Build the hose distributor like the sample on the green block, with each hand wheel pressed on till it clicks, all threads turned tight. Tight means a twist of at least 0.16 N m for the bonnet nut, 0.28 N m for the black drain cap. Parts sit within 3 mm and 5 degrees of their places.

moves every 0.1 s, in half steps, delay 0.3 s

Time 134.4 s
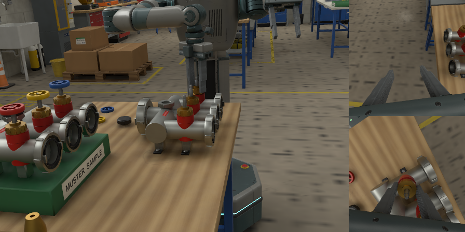C520 R511597587500600500554500416048e438533631 L593555594497579439400500504070e675503664

R499502503500644500500
R499502503500642500500
R499502503500642500500
R499502503500642500500
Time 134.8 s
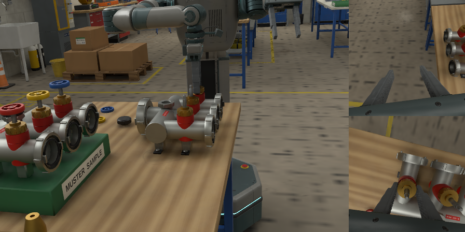C520 R511597587500600500476500403048e438532631 L593555594497579439400500504070e675503664

R499502503500644500500
R499502503500644500500
R499502503500644500500
R499502503500644500500e506494498
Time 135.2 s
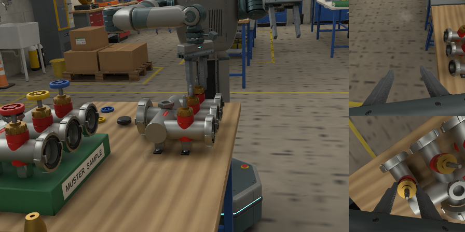C520 R511597587500600500413500451048e438532631 L593554594497579439400500504070e675503664

R497502503500644500500
R497502503500644500500
R497502503500644500500
R497502503500642500500
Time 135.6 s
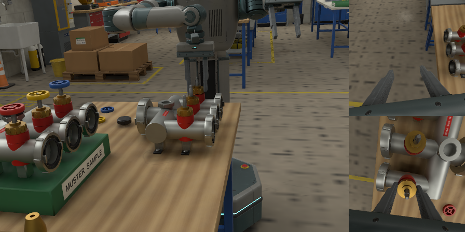C520 R511597587500600500405500530048e438532631 L593554594497579439400500504070e675503664

R497500503500642500500
R497500503500636500500
R497500503500598500500
R497502503501546502510
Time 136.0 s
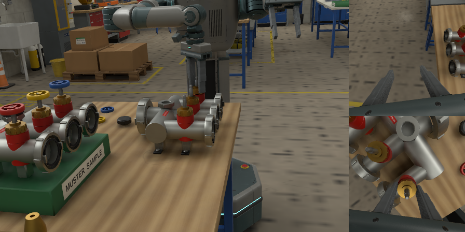C520 R511597587500600500457500590048e438531631 L593555594497579439400500504070e675503664

R497502503501474502500
R499500503500414500500
R499498503500376500500
R499498503499362498500
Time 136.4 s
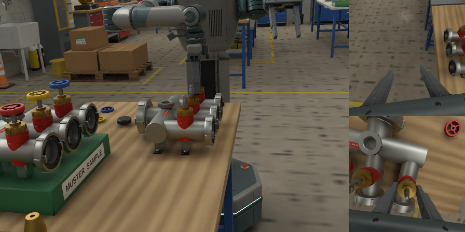C520 R511597587500600500516500599058e438531631 L593555594497579439400500504070e675503664

R499498503500358500500
R498498501500356500500
R498496501500356500500
R499498503499356498500
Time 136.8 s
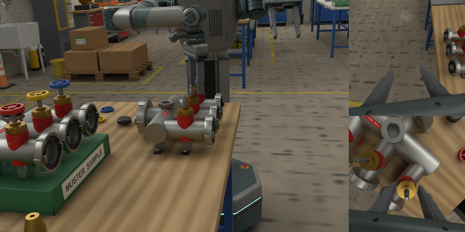C520 R511598587500600500460500592058e438531631 L593555594497579439400500504070e675503664

R499498503499358498500
R497498503500356500500
R498498501500356500500
R499498503500356500500
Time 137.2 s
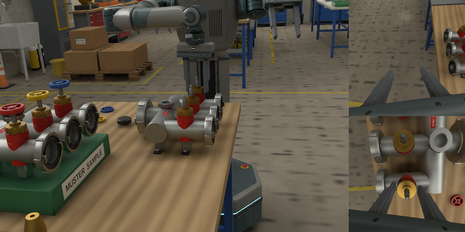C520 R511598587500600500405500533058e438532631 L593555594497579439400500504070e675503664

R499498503502356499500
R499498503500356500500
R499498503500358500500e504500499
R499498503499358498500
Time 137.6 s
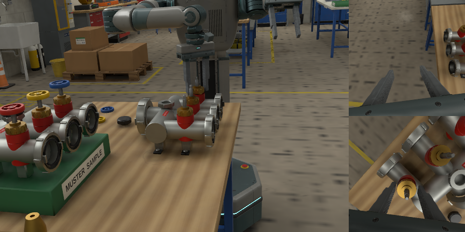C520 R511598587500600500412500452058e438533631 L593555594497579439400500504070e675503664

R499498503502356499500
R497498503502356499500
R499498503500356500500
R498498501500356500500
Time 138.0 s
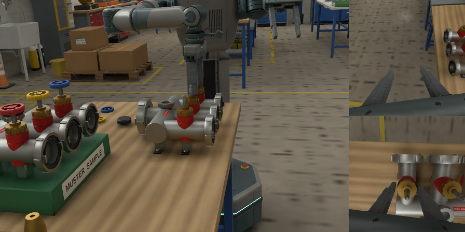C520 R511598587500600500475500403058e438533631 L593554594497579439400500504070e675502664

R498498501500356500500
R499498503502356499500
R499500503502358499500
R497500503502358499500
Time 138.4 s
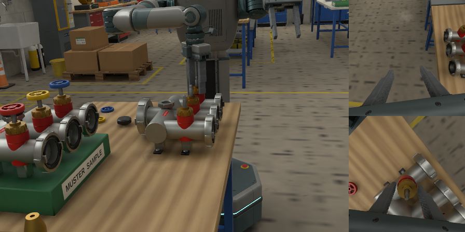C520 R511598587500600500555500416058e438533631 L593555594497579439400500504070e675502664

R497498503499356498500
R497498503499356498500
R499498503499356498500
R499498503500364500500
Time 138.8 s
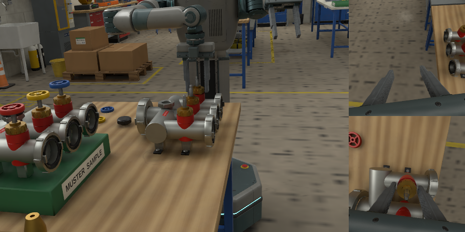C520 R511598587500600501599500483058e438533631 L593555594497579439400500504070e675502664

R499498503500402500500
hold
hold
hold
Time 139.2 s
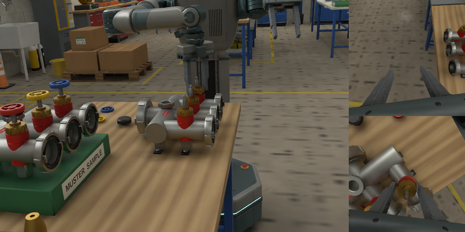C520 R511598587500600500579500561058e438534631 L593555594497579439400500504070e675502664

hold
hold
R498498501500546500485e504494499 Le499502498
R498498501500592500500
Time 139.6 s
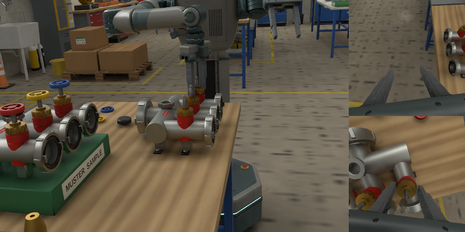C520 R511598587500600500563500578058e438534631 L593555594497579439400500504070e675502664

R499498503500628500500
R499498503498638501500
R498498501498642501494
R498498501498644501500
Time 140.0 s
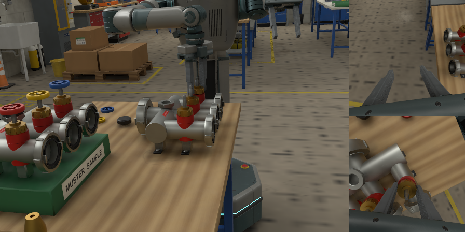C520 R511598587500600500583500555048e438533631 L593555594497579439400500504070e675502664

R498498501501644502500
R496498501501644502500
R496496501501644502500
R496496501499644503500
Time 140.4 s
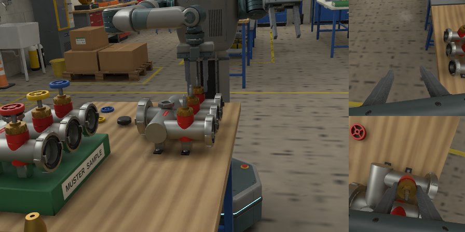C520 R511598587500600500597500477048e438533631 L593555594497579439400500504070e675502664

R496496501499644503500
R496496501501644502500
R496496501501644502500
R497496503500644500500e504494499
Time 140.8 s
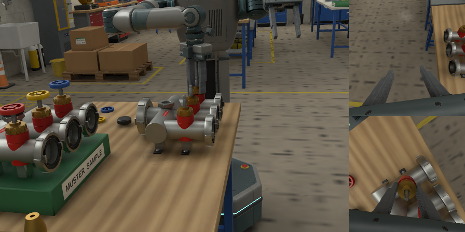C520 R511598587501600500549500413048e438533631 L593555594497579439400500504070e675502664

R497496503500644500500
R497496503500644500500
R497496503501642502500
R497496503501642502500
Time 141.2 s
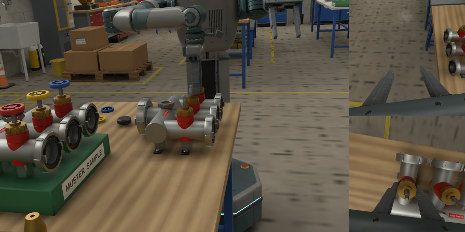C520 R511598587500600500469500405048e438533631 L593554594497579439400500504070e675502664

R497496503501644502500
R497496503500644500500
R497496503500644500500
R497496503500644500500
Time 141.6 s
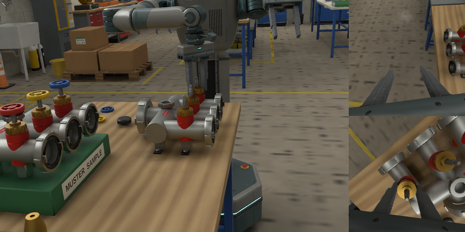C520 R511598587500600500409500458048e438532631 L593555594497579439400500504070e675502664

R497496503501644502500
R498496505501644502500e507494497
R498494505501644502500
R498494505501644502500
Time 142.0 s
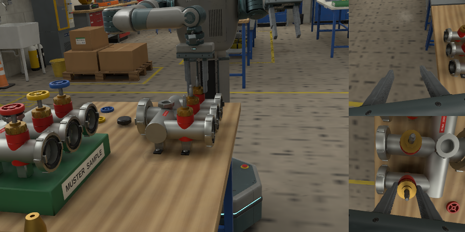C520 R511598587500600500408500539048e438533631 L593555594497579439400500504070e675502664

R499494503501644502500
R499494503501636502500
R499494503500598500500
R499494503500546500510
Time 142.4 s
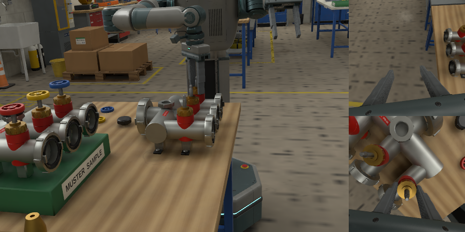C520 R511598587500600500466500594048e438532631 L593555594497579439400500504070e675502664

R499494503500474500500
R499496503500414500500
R497500503500376500500
R497500503500360500500
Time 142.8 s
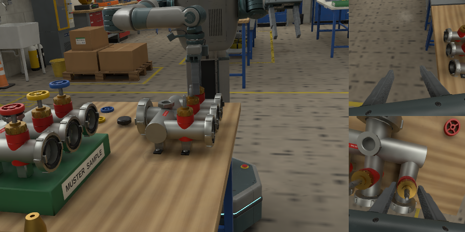C520 R511598587500600500516500599058e438532631 L593555594497579439400500504070e675502664

R497500503500358500500
R499498503500356500500
R499498503500356500500
R499498503500356500500
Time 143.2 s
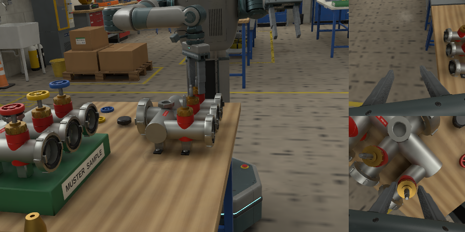C520 R511598587500600500451500587058e438532631 L593555594497579439400500504070e675502664

R499498503500356500500
R499498503502356499500
R499498503502356499500
R499500503501358497500
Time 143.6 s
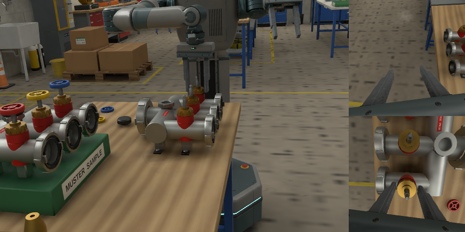C520 R511598587500600500403500523058e438532631 L593555594497579439400500504070e675502664

R498500501499358498500
R496498501499358498500
R497498503500356500500
R499498503500356500500
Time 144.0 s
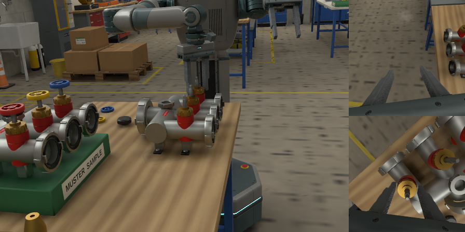C520 R511598587500600500417500444058e438533631 L593555594497579439400500504070e675502664

R499498503500356500500
R499498503500356500500
R499498503502356499500
R499498503502356499500
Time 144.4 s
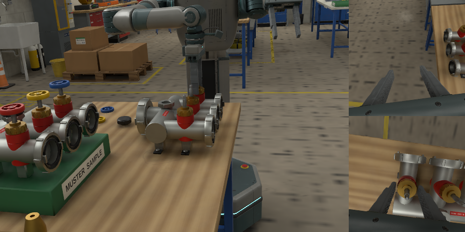C520 R511598587500600500486500401058e438533631 L593555594497579439400500504070e675502664

R499498503502356499500
R499498503499356498500
R497498503499358498500
R497498503500358500500
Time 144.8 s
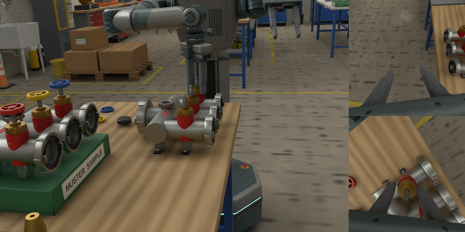C520 R511598587500600500563500423058e438533631 L593555594497579439400500504070e675502664

R497498503500356500500
R499498503500356500500
R498498501500356500500
R498498501500364500500
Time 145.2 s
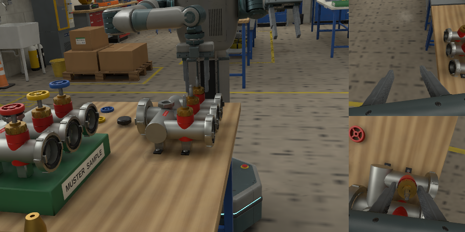C520 R511598587500600500600500494058e438534631 L593555594497579439400500504070e675502664

R498498501500402500500
hold
hold
R499498503500496500500
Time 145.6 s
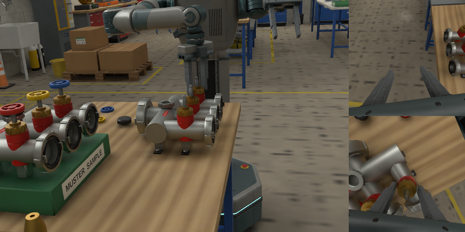C520 R511598587500600500573500568058e438534631 L593555594497579439400500504070e675502664

hold
hold
R497498503500546500485e502494499 Le497502497
R497498503500592500500
R497498503500628500500
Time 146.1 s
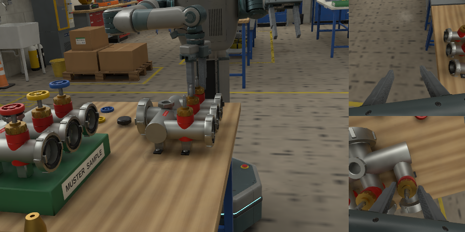C520 R511598587500600500563500578058e438534631 L593555594497579439400500504070e675502664

R497498503498640501500
R497498503498642501494
R497498503498644501500
R497498503500644500500
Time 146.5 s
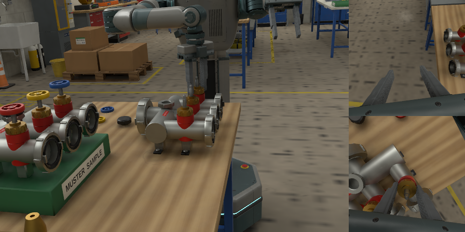C520 R511598587500600500588500547048e438533631 L593555594497579439400500504070e675502664

R497498503500644500500
R497498503500644500500
R497496503500644500500
R497496503500644500500
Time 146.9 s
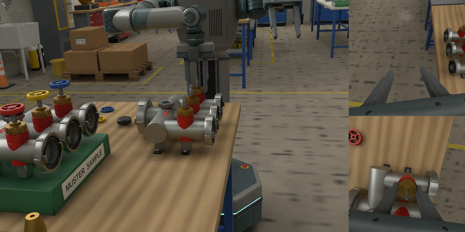C520 R511598587500600500595500467048e438533631 L593555594497579439400500504070e675502664

R497496503500644500500e506494498
R497496503500644500500
R497496503500644500500
R497496503500644500500
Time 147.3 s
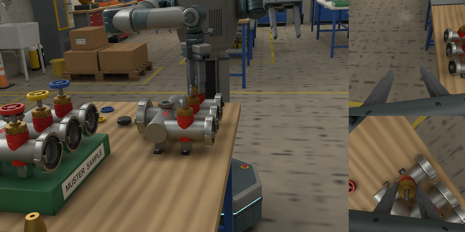C520 R511598587500600500540500408048e438533631 L593555594497579439400500504070e675502664

R497496503500644500500
R497496503500642500500
R497496503500642500500
R497496503500644500500
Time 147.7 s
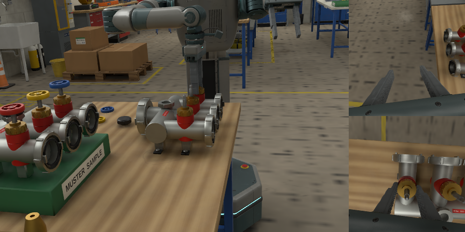C520 R511598587500600500459500409048e438532631 L593555594497579439400500504070e675502664

R497496503500644500500
R497496503500644500500
R497496503500644500500e506494498
R497496503500644500500
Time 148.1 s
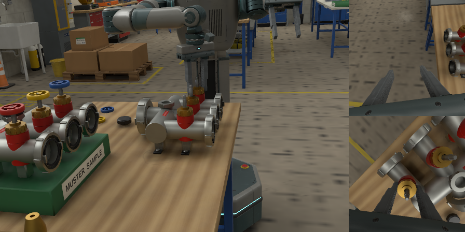C520 R511598587500600500405500468048e438533631 L593555594497579439400500504070e675502664

R497496503500644500500
R497494503500644500500
R497494503500644500500
R497494503501644502500
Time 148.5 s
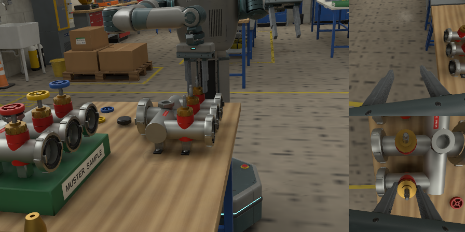C520 R511598587500600500412500548048e438532631 L593555594497579439400500504070e675502664

R497494503501636502500
R497494503501598502500
R497494503500546500510
R497494503500478500500
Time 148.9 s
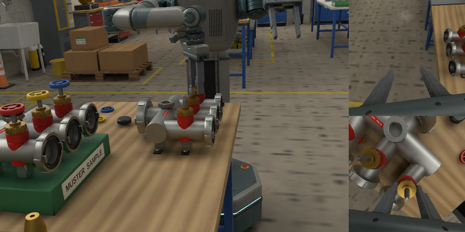C520 R511598587500600500476500597048e438532631 L593555594497579439400500504070e675502664

R499494503500422500500
R499498503500386500500
R500500500500372500500
R498500501500370500500
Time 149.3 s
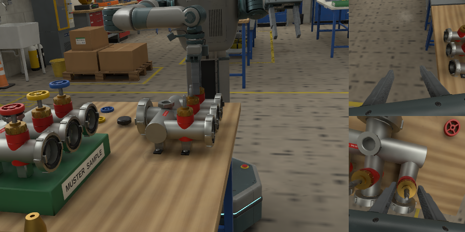C520 R511598587500600500516500599058e438531631 L593555594497579439400500504070e675502664

R499498503500370500500
R497498503500368500500
R499498503500368500500
R499498503500368500500
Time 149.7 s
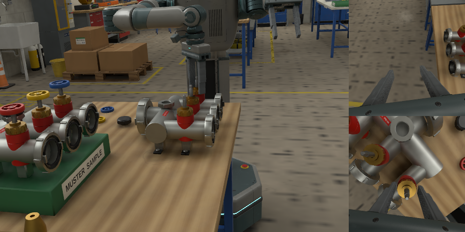C520 R511598587500600500448500585058e438532631 L593555594497579439400500504070e675502664

R499498503502370499500
R499498503502368499500e504500499
R499498503501368497500
R498498501499368498500
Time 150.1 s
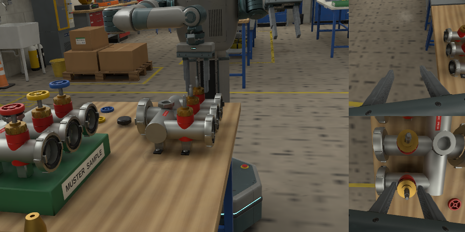C520 R511598587500600500403500526058e438532631 L593555594497579439400500504070e675502664

R497500503499370498500
R497498503500370500500
R497498503500370500500
R499498503500368500500
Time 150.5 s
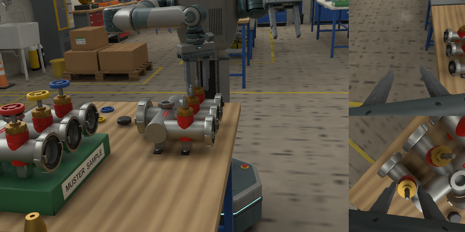C520 R511598587500600500412500452058e438532631 L593554594497579439400500504070e675502664

R499498503500374500500
R499498503500410500500
hold
hold
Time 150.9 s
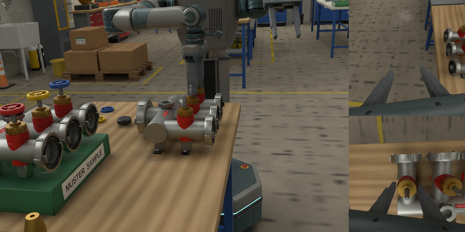C520 R511598587500600500468500405058e438533631 L593555594497579439400500504070e675502664

R499498503500496500485
hold
hold
hold
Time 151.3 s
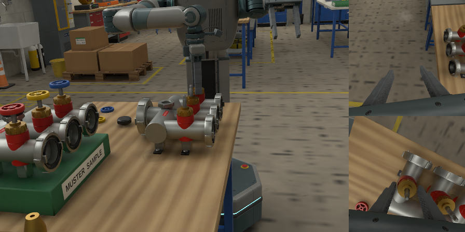C520 R511598587500600500507500400058e438533631 L593555594497579439400500504070e675502664

R499498503502500499493
R499498503502500499504
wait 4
R499498503500544500500
R499498503500588500500
R499498503500622500500
R499498503500632500500
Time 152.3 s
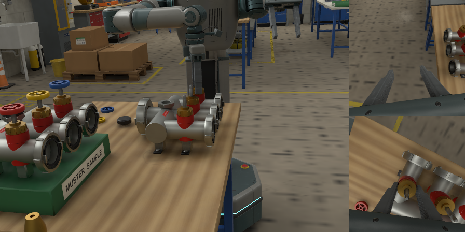C520 R511598587500600500508500400048e438533631 L593554594497579439400500504070e675502664

R499498503500634500500
R499498503500636500500
R499498503500636500500
R499498503498636501500
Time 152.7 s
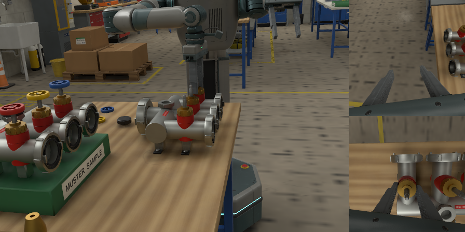C520 R511598587500600500452500412048e438533631 L593555594497579439400500504070e675502664

R499498503498636501500
R497498503498634501500
R497498503498622501500
R497498503500610500500
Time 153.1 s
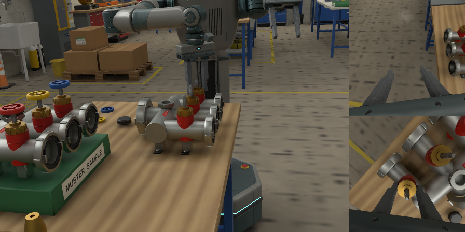C520 R511598587500600500404500471048e438533631 L593555594497579439400500504070e675502664

R496498501500598500500
R496498501500592500500
R496498501500564500500
R496498501501536502500
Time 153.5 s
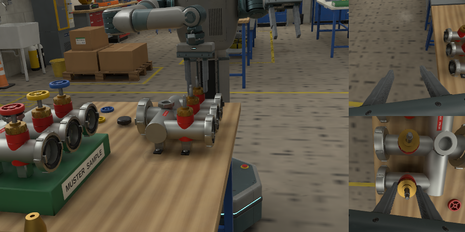C520 R511598587500600500408500540049e438534631 L593555594497579439400500504070e675502664

hold
hold
hold
hold
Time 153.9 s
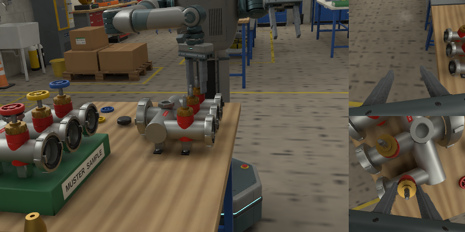C520 R511598587500600500431500572049e438534631 L593555594497579439400500504070e675502664

R497498503500502500516
hold
hold
hold
hold
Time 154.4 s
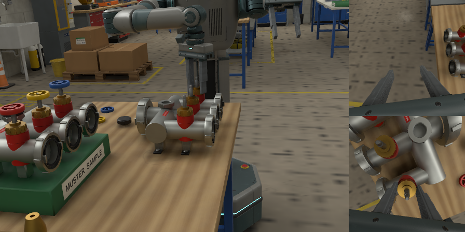C520 R511598587500600500432500574057e438534631 L593555594497579439400500504070e675502664

hold
R499480503
R499456503
R499424503e504452500
R495406504500500500513
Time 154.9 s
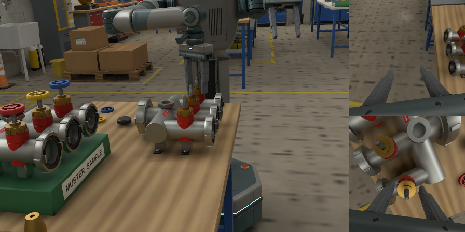C520 R511598587500600500433500574064e438534631 L593555594497579439400500504070e675502664

R477406507
R451420512500502500500
R413454518500504500500
R384486522500504500500
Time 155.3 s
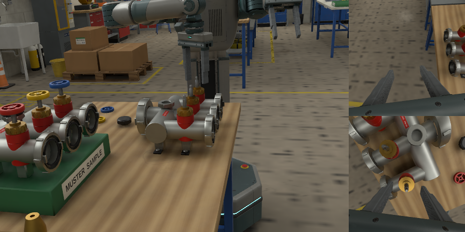C520 R511588587500600500433500574073e438528631 L593555594497579439400500504070e675502664

R367516526502506499500
R363534528502506499500
R365548527500508500500
R369558528500508500500
